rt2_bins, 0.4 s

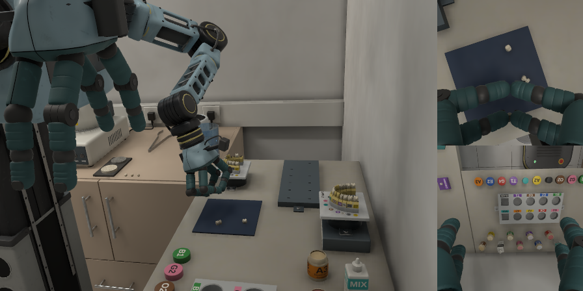R 341 -361 374, 0 0 -100, 0 100 0, 112, tips 19 -66 131, 19 66 131, -19 66 131, -19 -66 131. L 323 109 58, 36 -12 -93, -31 -95 0, 0, tips 19 7 109, 19 -8 109, -19 -9 109, -19 8 109. Base. Camera 541 -655 489, -24 90 -36, 97 23 -8

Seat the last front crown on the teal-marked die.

0 128 129 128 128 128 128 0 128 128 128 128 128 128 128 128 128 128 128 128 125 174 138 128 128 67 255 128 128 128 128 128 128 128 128 128 128 128 128 128 128 128
